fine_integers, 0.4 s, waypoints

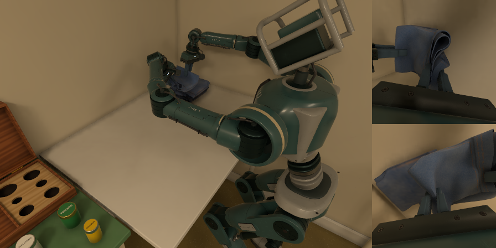R 647 -153 923, 13 13 -98, -4 99 13, 12. L 633 -19 923, 17 -60 -78, 0 79 -61, 17. Base. Camera -158 724 1465, 54 -59 -60, -73 -68 1
64749,-15322,92294,-408,29988,1986,1234,63273,-1917,92295,-824,28203,-9544,1745,0,0,0

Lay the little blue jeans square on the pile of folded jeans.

66429,-23513,91256,-827,29758,932,797,64417,-10105,91286,-1303,27845,-9322,958,-10,20,1
